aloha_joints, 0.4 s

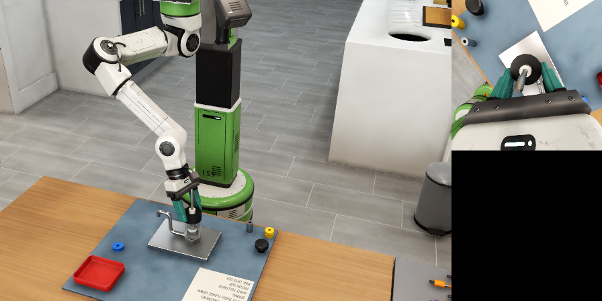R joints 21 99 -129 112 70 -32 -149, 813 227 129, 12 32 -94, 94 -35 0, 57. Torso joints 561. Base. Camera 1951 704 1078, -82 -27 -51, -32 95 2
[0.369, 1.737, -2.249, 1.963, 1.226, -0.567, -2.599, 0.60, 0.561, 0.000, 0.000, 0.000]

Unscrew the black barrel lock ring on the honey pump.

[0.371, 1.735, -2.249, 1.965, 1.222, -0.568, -2.597, 0.76, 0.561, 0.000, 0.000, 0.000]
